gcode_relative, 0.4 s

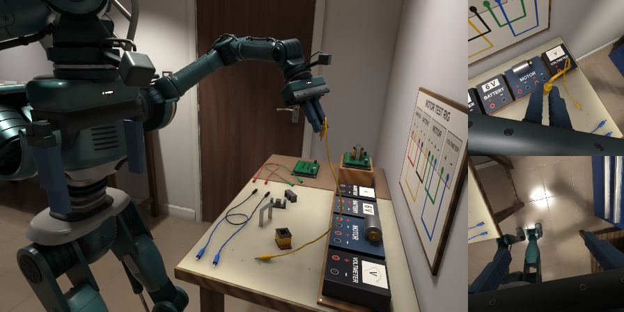R 374 -314 357, 0 0 -100, 0 -100 0, 110. L 588 165 342, 50 -27 -82, -63 -77 -13, 10. Base. Camera 639 -561 500, -34 88 -32, 93 36 1

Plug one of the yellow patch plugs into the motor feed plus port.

T2 G91 G1 X37.6 Y43.3 Z-92.5 A-6.9 B-2.7 C19.5 S0.0
